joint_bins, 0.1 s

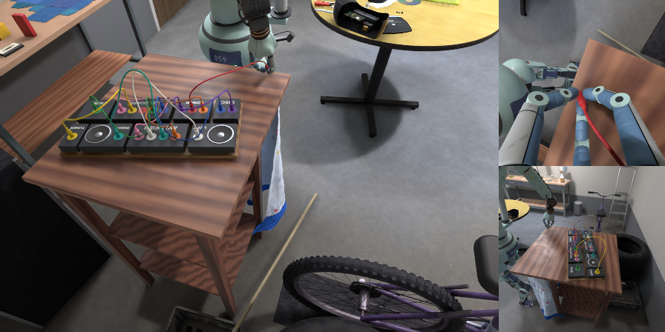R joints -33 19 120 9 45 39, 260 240 898, -27 7 -96, 94 -22 -28, 8, tips 0 -14 145, 9 5 145, -9 6 145. Torso joints 244. Base. Camera 1146 456 1478, -60 -21 -77, -27 96 -5

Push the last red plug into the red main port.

128 125 127 128 131 129 0 128 128 128 128 128 128 128 128 128 128 128 128 128
